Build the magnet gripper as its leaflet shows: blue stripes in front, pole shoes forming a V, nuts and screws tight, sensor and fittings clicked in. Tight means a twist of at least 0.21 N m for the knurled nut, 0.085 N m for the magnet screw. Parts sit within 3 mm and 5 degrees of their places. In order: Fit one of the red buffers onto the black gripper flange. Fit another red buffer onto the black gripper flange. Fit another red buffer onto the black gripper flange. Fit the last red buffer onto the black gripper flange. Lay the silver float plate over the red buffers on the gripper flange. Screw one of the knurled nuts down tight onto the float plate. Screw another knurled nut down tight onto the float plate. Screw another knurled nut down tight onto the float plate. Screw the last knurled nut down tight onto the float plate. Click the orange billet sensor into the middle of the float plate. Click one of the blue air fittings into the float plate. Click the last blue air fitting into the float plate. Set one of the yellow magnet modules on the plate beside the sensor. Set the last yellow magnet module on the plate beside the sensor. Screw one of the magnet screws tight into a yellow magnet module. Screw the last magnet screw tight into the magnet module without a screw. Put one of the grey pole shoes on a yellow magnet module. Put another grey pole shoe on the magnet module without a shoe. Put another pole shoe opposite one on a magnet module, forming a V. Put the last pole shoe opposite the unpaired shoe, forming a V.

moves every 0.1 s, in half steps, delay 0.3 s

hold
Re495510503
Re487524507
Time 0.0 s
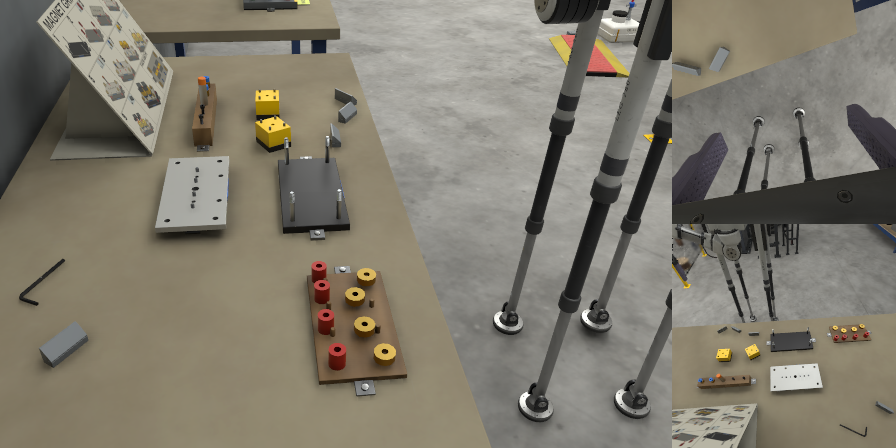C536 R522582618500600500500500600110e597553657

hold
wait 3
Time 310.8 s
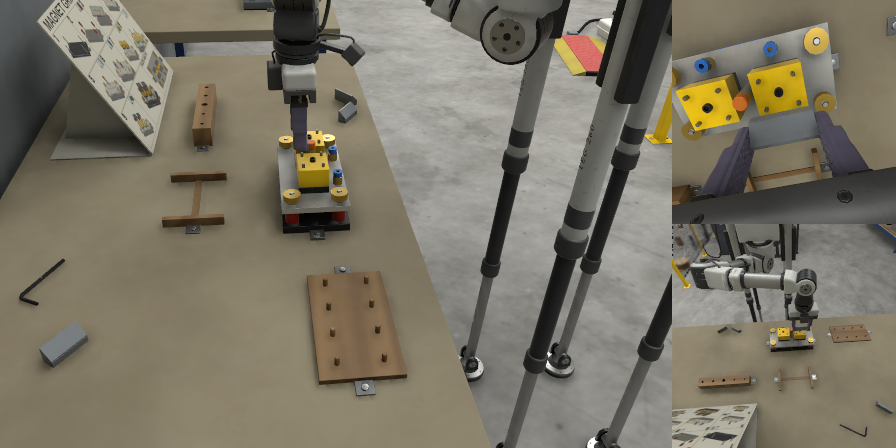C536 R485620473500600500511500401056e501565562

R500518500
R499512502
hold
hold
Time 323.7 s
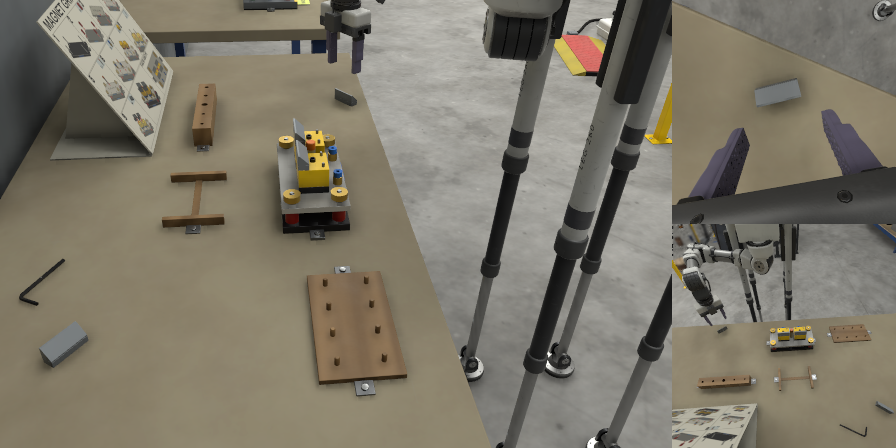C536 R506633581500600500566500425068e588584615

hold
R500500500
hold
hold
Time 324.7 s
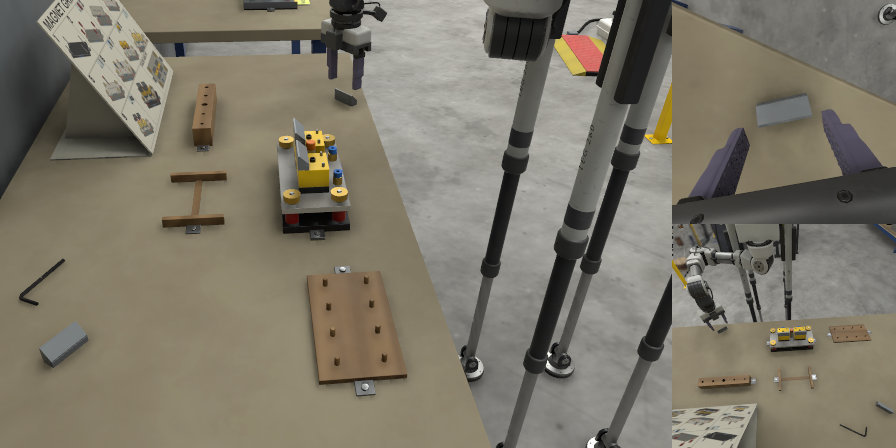C536 R506643583500600500567500426068e589589615

R500522500
R500508500
hold
hold
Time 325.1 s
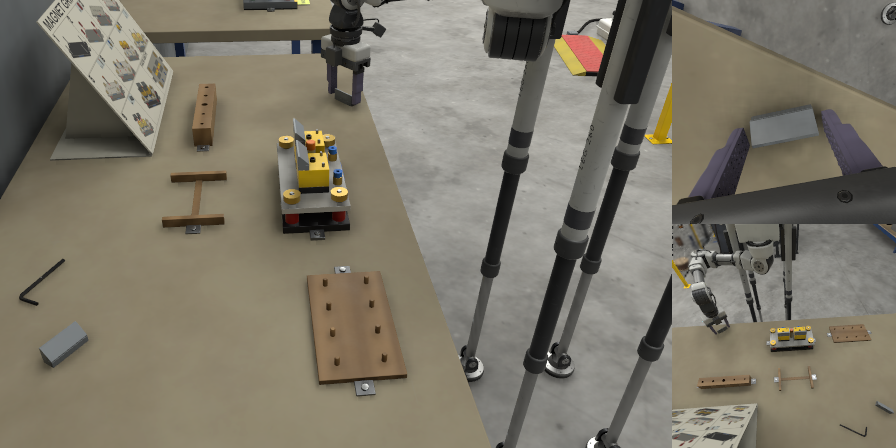C536 R506651583500600500567500426068e590593615

R500500500500500500460
R500500500500500500460
R500500500500500500460
hold
R500500500500500500460
R500500500500500500490
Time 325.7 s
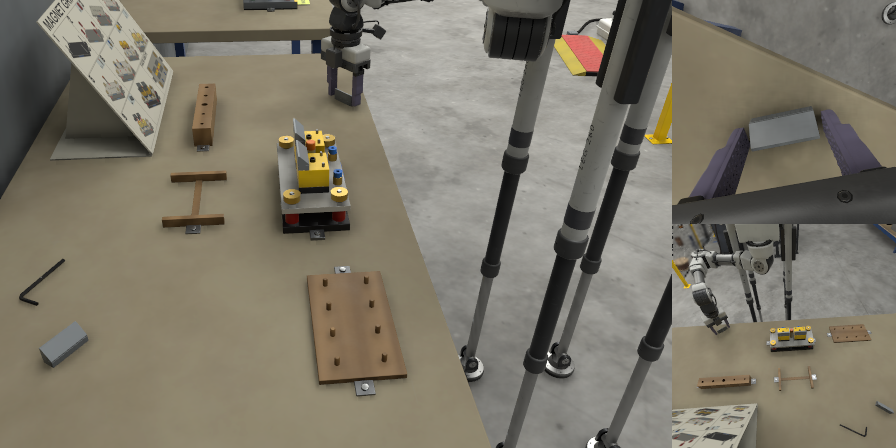C536 R506652583500600500567500426059e590593615

R500500500500500500490
R500500500500500500490
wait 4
R500478500
R500456497500496500500
R499436489500486500500
R499428476500474500500
R496426461500460500500
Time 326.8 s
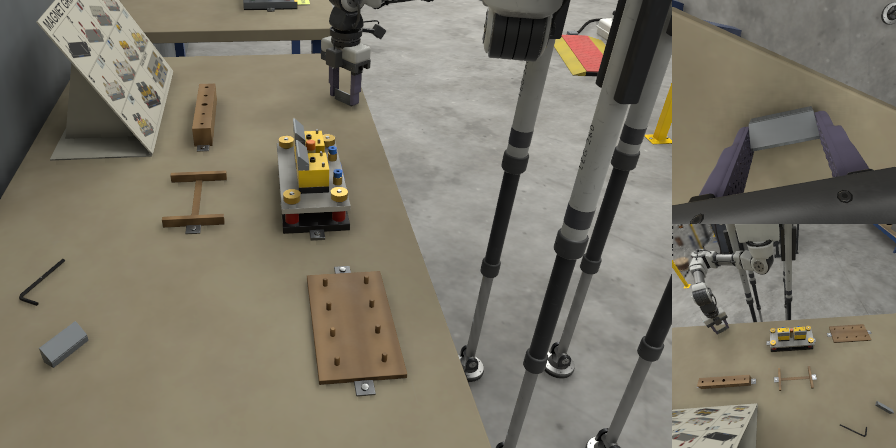C536 R506651583500600500567500426056e590593615

R496428445500446500500e463474501
R493436430500438500500
R493444420500434500500
R491454406500430500500
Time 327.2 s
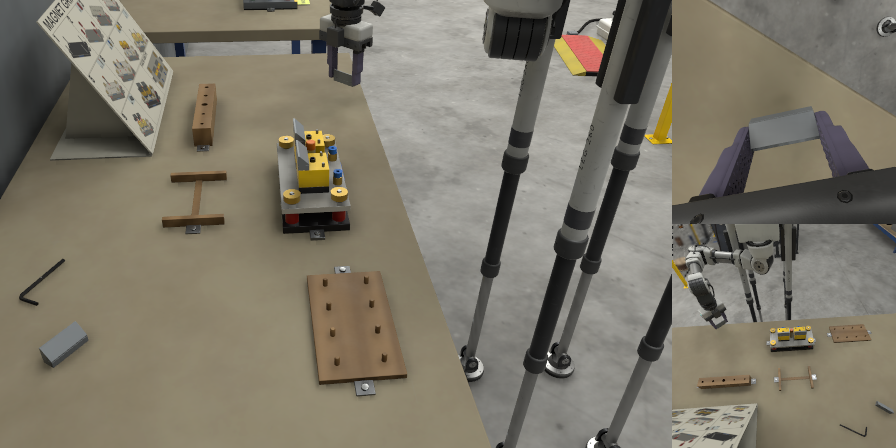C536 R506637578500600500578500438056e587585615

R490460394500424500500e416458489
R489466380500418500500e401446479
R489470373498414499500e387456471
R489478368498412499500e372480464
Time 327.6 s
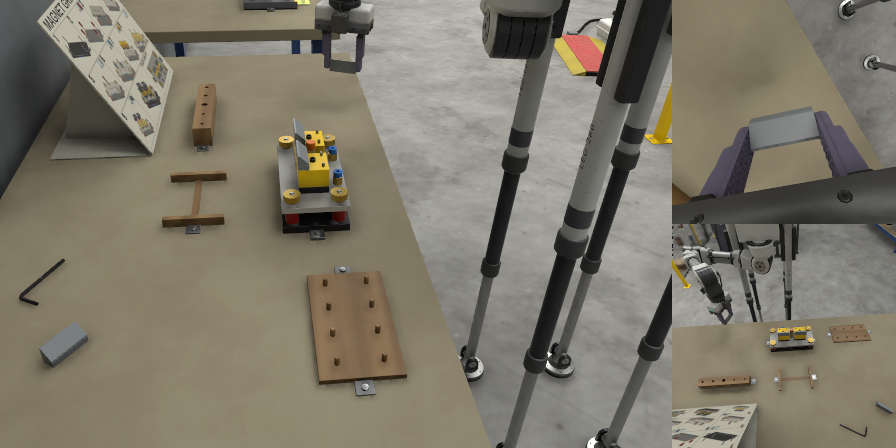C536 R504625562500600501598500479056e575581615

R487484366498410499500e364490452
R487488363500410500500
R487492363499410502500
R489496365499410502500
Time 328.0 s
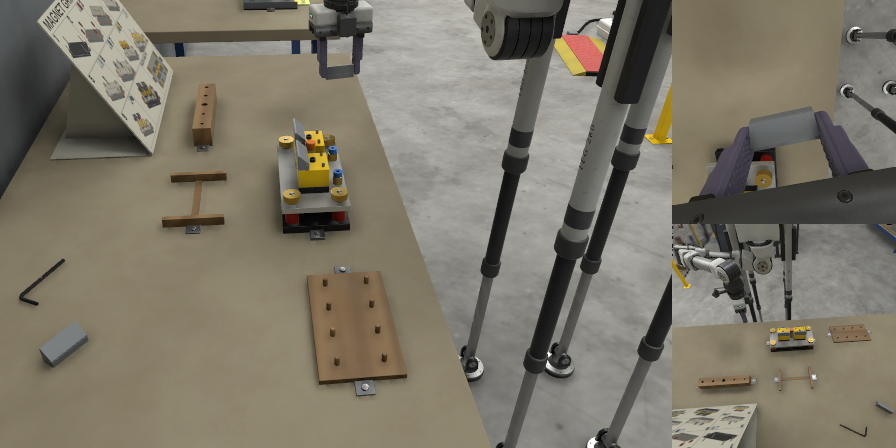C536 R502619538500600501593500537056e553573610

R487498366498410499500
R487498366498412499500
R488500369500418500500
R491502384499436502500
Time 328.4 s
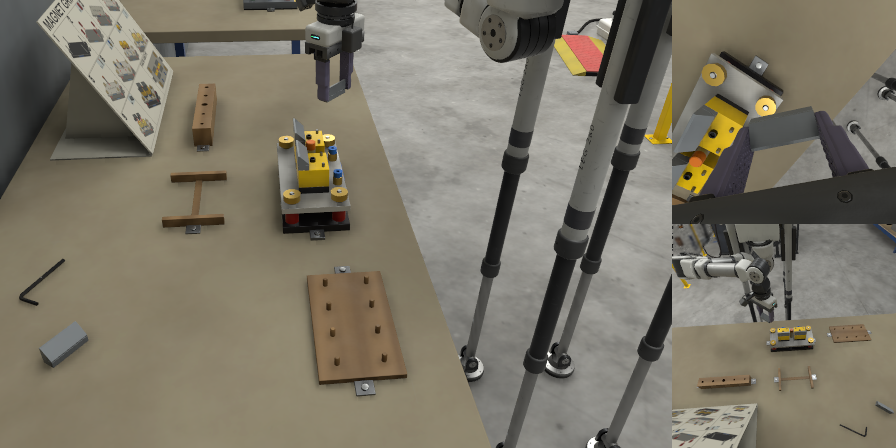C536 R499618510500600501553500585056e525571595

R491502403499456502500
R493506432497478500500
R496508458
R498506480
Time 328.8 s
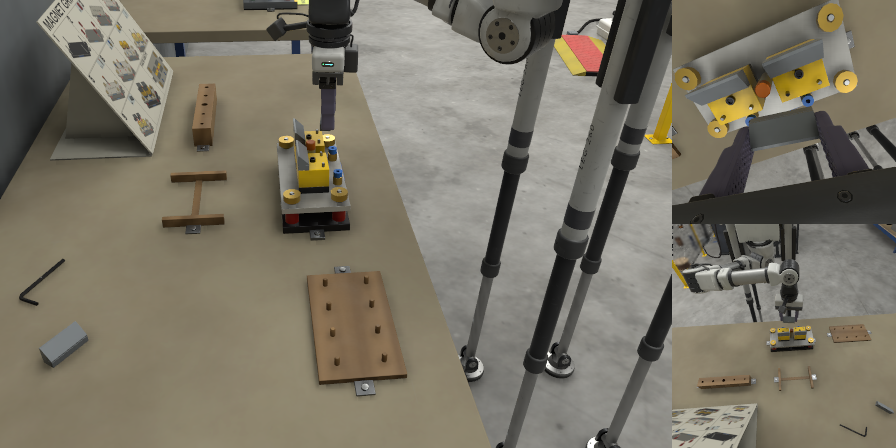C536 R496618485500600501500499600056e505572573

R498502493500500500500
hold
hold
hold
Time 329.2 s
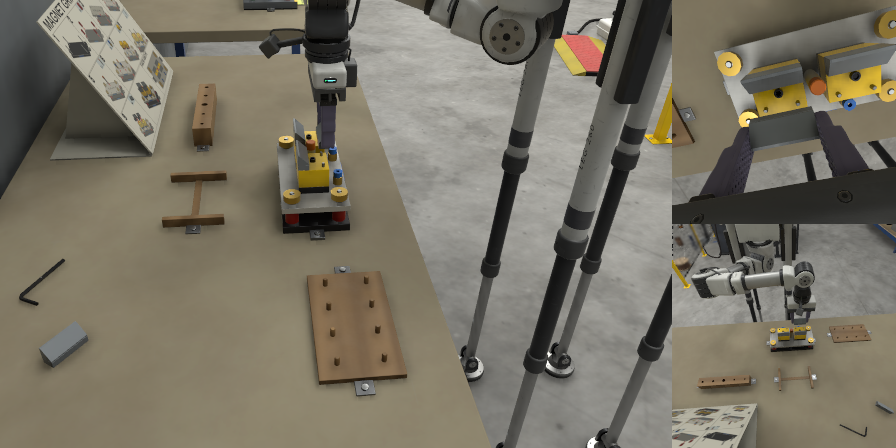C536 R495619474500600500490500599056e500573563

R502518501
R502536501
R500542500
R500532500
